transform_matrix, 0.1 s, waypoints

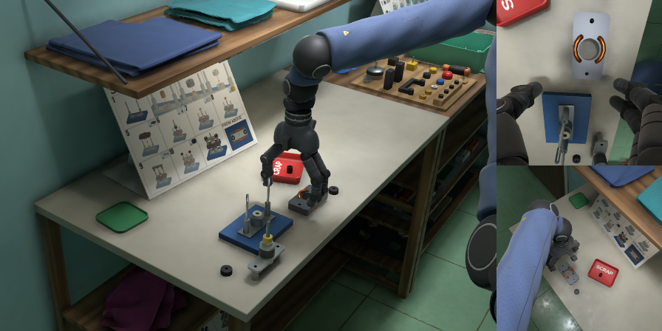R 404 -680 76, 0 3 -100, -79 61 1, 109, tips 0 -70 177, 15 62 178, -15 61 178. Base. Camera 592 629 904, -5 -86 -50, -100 4 3
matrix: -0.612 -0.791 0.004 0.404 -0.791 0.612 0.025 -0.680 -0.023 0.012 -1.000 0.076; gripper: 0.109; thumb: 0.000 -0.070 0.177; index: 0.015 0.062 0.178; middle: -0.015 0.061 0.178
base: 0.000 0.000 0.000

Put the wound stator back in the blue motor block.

matrix: -0.612 -0.791 0.008 0.358 -0.791 0.612 0.004 -0.718 -0.008 -0.004 -1.000 0.067; gripper: 0.080; thumb: 0.000 -0.056 0.177; index: 0.015 0.044 0.178; middle: -0.015 0.045 0.178
